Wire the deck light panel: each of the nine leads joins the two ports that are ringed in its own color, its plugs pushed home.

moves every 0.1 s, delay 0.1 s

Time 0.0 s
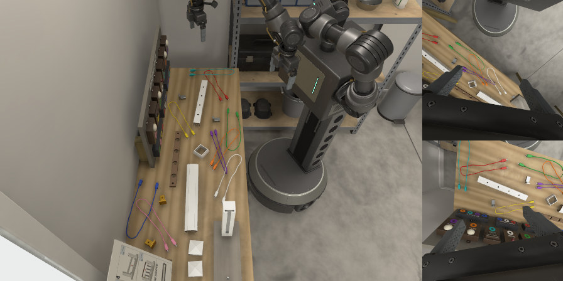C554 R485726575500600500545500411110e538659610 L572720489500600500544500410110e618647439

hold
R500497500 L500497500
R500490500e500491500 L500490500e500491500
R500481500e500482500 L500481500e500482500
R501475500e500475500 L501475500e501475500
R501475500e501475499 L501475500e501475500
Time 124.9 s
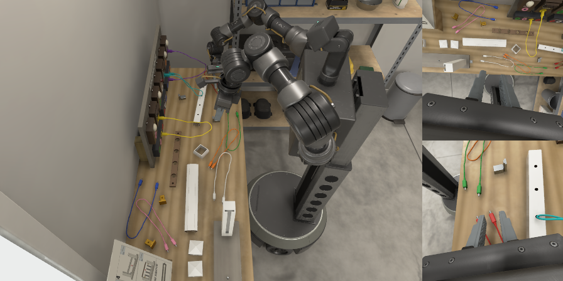C554 R512809568509576436401500485025e562716606 L506694420480598504519500598027e558637366

R503514497500501500507
R505528494500502500500
R507537493
R505536493500502500500
R504531494
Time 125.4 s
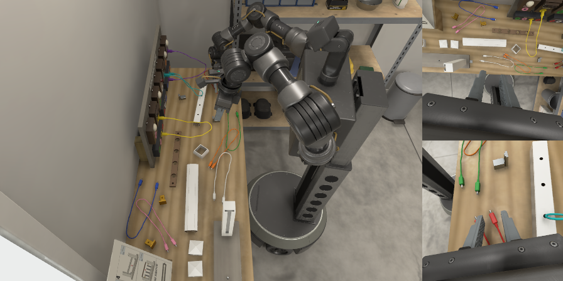C554 R514816566508576436401500487032e561722606 L506694420480598504519500598027e558637366

R502525495
R501514497
hold
hold
hold
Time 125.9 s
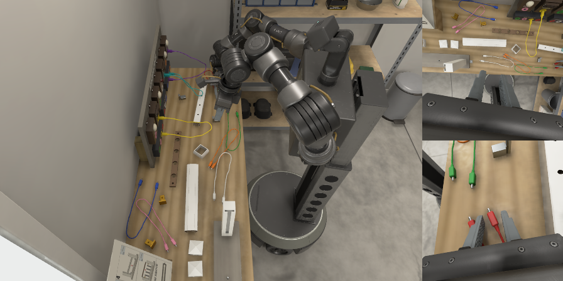C554 R515828564508576436401500488032e560729605 L506694420480598504519500598027e558637366

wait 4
R500499501500500500467
hold
R500500500
hold
hold
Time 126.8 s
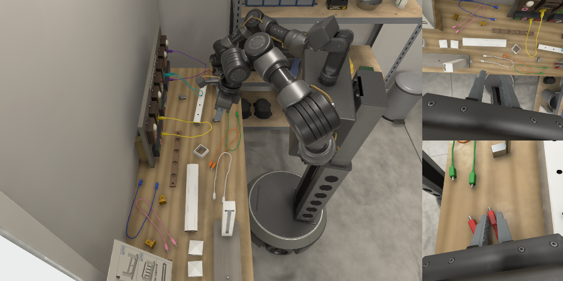C554 R515828564507576436401500488012e560729605 L506694420480598504519500598027e558637366

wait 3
R500486500
R498471500500502500500
R493457501500507500500
R488452502500512500500
R483449503499516500500
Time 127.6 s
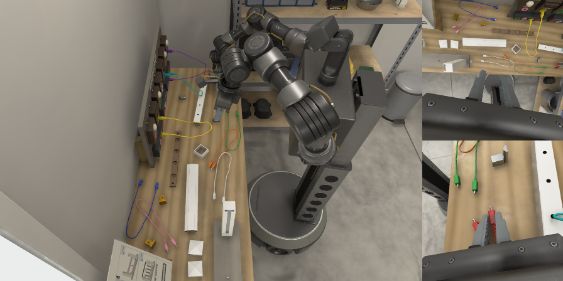C554 R514819565505577436400500492012e563723607 L505694420480598504519500598027e558637366

R480451503498519500500
R479452504498521500500
R479452504499521500500
R479450504499521501500
R480449504499521501500
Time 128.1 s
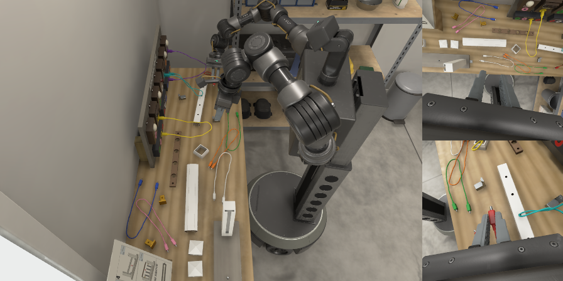C554 R505795567485576436403500523012e575714614 L506694420480598504519500598027e558637366

R482447504498521501500e520483506
R483443504498521501500
R485440504499520501500
R488439504499520500500
R491438503499519500500
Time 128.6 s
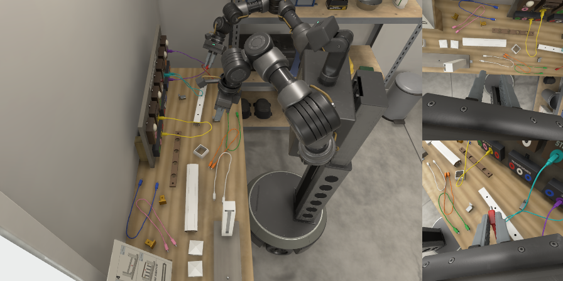C554 R496768569462574444417500556012e585707617 L506694420480598504519500598027e558637367

R493438502499518500500
R495438501500516501500
R496438502500516501500e506474496
R497437502500516501500e504469493
R497436502499516501500
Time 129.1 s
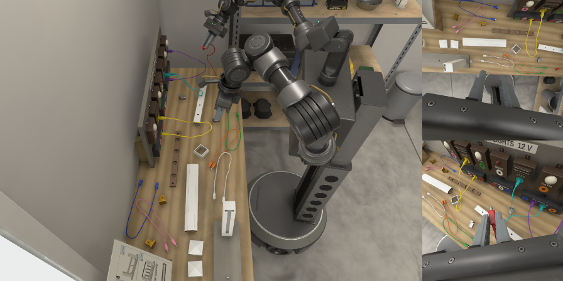C554 R493738570447573457437500578012e590696617 L506694420480598503519500598027e558637367

R497438501499516500500
R497438502499517500500
R497438502500517501500
R497437502500517501500
R498438499500517501500e498454474
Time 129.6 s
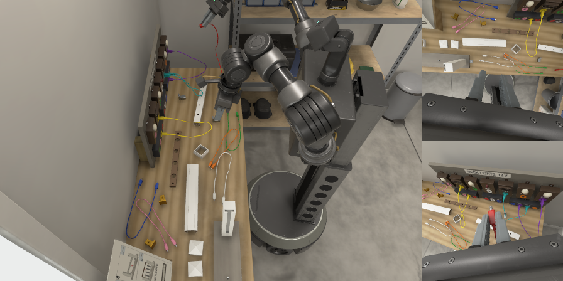C554 R491708571436572472461500592012e589681611 L506694420480598504519500598027e558637366

R499441495500519501500e502449469
R501454485501520501500e504451467
R503473476501520501500e500461469
R503505474500516500500e496480481
R502532479500511500500
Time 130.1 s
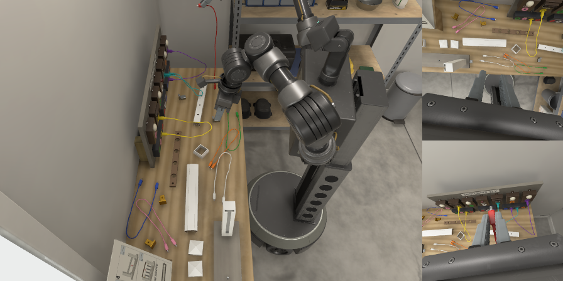C554 R491683567429571494491500600012e589659597 L506694420480598504519500598027e558637366

R503549490
R506552497
R517551500499500499500
R528548497e510519519
R537546495e515517518
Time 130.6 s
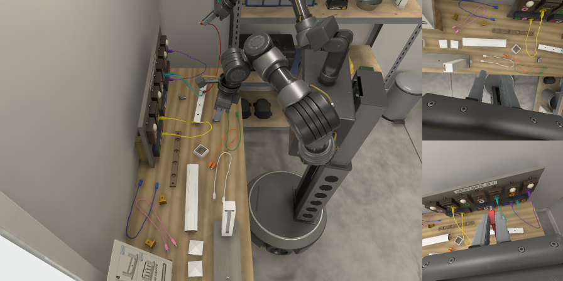C554 R494704561429571501502500600012e587665600 L505694420480598503519500598027e558637366

R540546494500500499500
R538548494
R530550493500500498500
R508550489
R486548484e464508491
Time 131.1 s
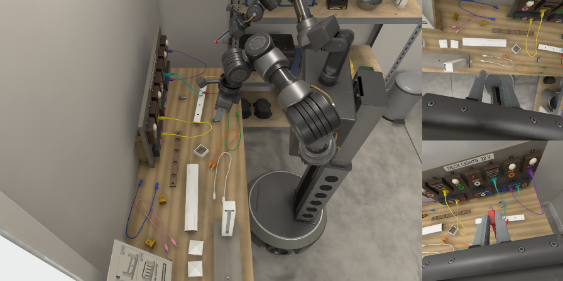C554 R512727558430571501502500600012e592673608 L506694420480598504519500598027e558636366

R466543481e452508484
R457538480500500499500e448515483
R453535481
R453535482
R453534482500500500500
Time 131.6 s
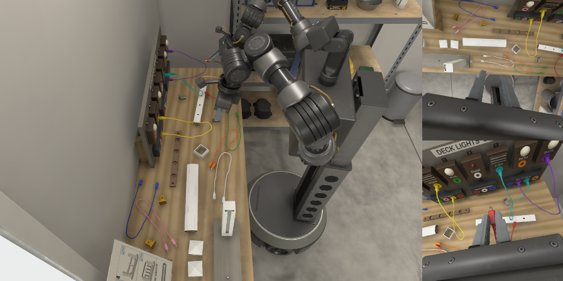C554 R497747550432573502502500600012e570680602 L505694419480598504519500598027e558637366

R453534481
R453534481
R454535482500499500500e465526477
R458536483e469525477
R463538484500500500500
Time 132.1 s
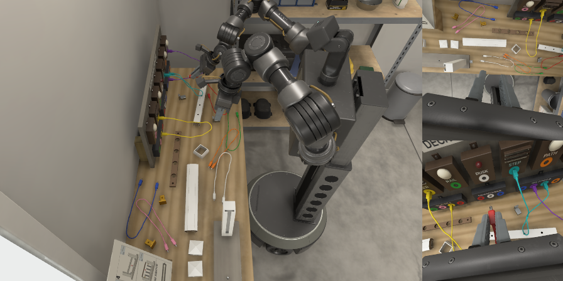C554 R475765541432574502502500600012e550692591 L506694420480598504519500598027e558637366

R470540485500500500500
R476541486
R481542487
R484541489500500500500
R486542489
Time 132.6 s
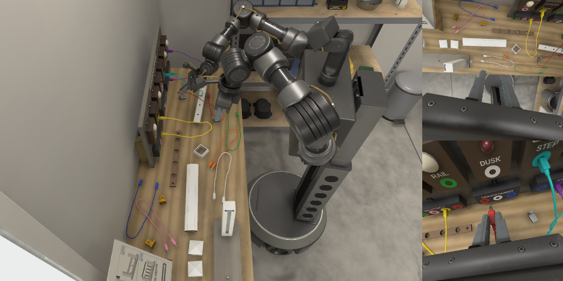C554 R462783535433574501502500600012e538706581 L506694420480598504519500598027e558637367

R487542489e486529483
R487542489e487527482
R487540490500500500500
R484532492
R482522495
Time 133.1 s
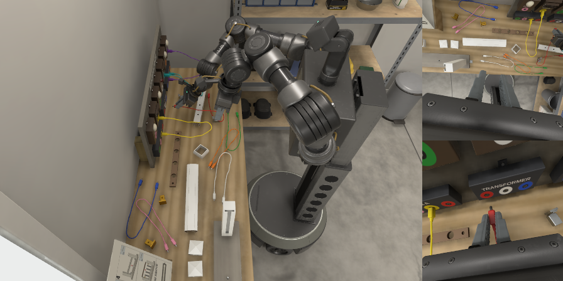C554 R454805529433574502502500600012e531720573 L506694420480598504519500598027e558636366

R487510498
hold
hold
hold
hold
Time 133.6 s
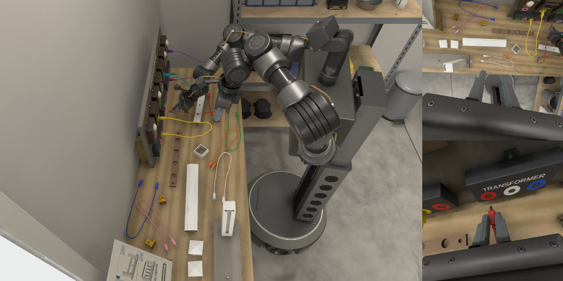C554 R450811527433574501502500600012e530725569 L505694420480598504519500598027e558637366

R491500500
R483500499
R480500499
R484500499
R486499500
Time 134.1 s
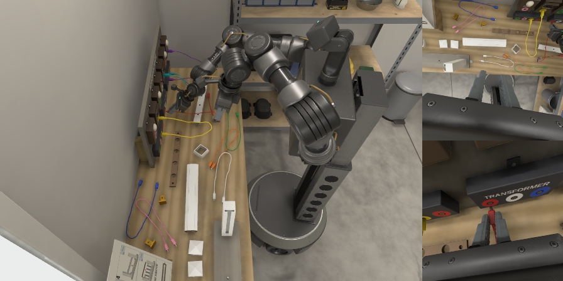C554 R445812527433575501502500600012e528726566 L506694420480598504519500598027e558637366

R486499500500500500500
R483499501
R481499501
R484500501
R485500501
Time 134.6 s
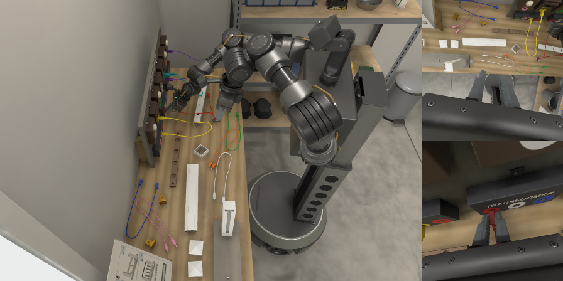C554 R442811527436577501501500600012e527727562 L507694420479598504519500598027e558636366

R489500500 L494502500
R494500500
R497500500
R499500500
R500500500
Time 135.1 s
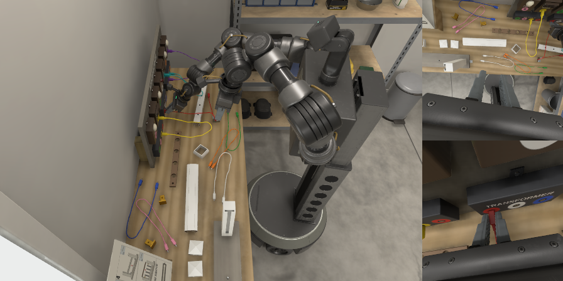C554 R442811527435576501501499600012e527727563 L506694420480598504519500598027e558637366

L500500500
hold
hold
R499500499500500501514
hold
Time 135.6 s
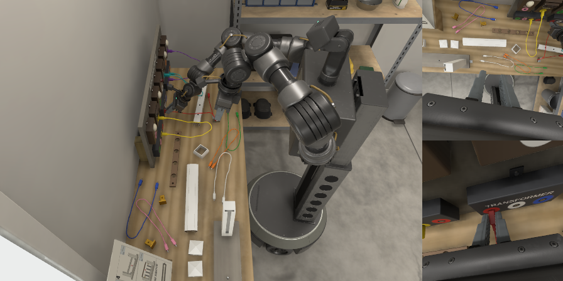C554 R442812527434575501502500600012e527727563 L506694420480598504519500598027e558637366

hold
R500500501
hold
hold
hold
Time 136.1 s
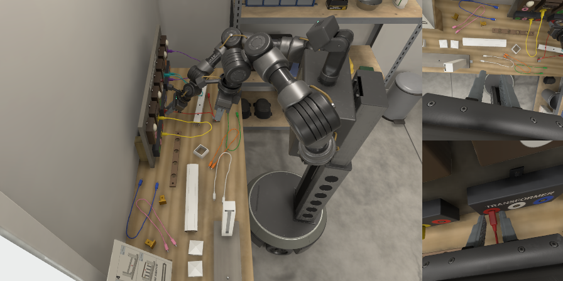C554 R441811527433575501502500600026e527727564 L506694420480598504519500598027e558637366

R508490500
R516480501499502500500
R519471504499509500500
R518469506500515499500e498478499
R515468508500519499500e494476490
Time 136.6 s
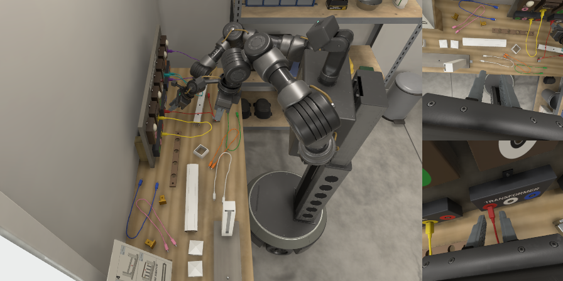C554 R447804528434575505509501600026e529723567 L506694420480598504519500598027e558637366

R514470508500521499500e494481486
R515476511500522499500e494487485
R517480512500522499500
R521486515500521499500e495489485
R524489517500521499500e495483483
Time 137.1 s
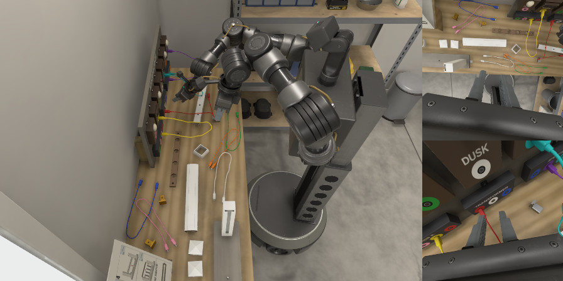C554 R455791533440575527542501591026e527714562 L506694419480598504519500598027e558637366

R526493518501522499500e496478480
R528496519501522499500e496477479
R530499519500522499500e497479480
R531501520500522499500e498480481
R532502521500522499500e499482483
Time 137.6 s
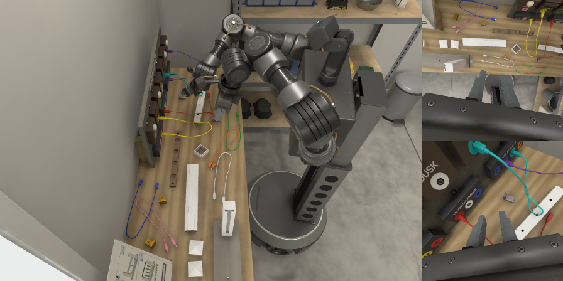C554 R467789541452576544568500574026e525705555 L506694419480598504519500598027e558636366

R531502520500522500500e499483483
R532502521500522499500e500484485
R531502520500521499500e501484486 L500500500
R532502520500521499500e502483487
R532502519500521499500e502485489
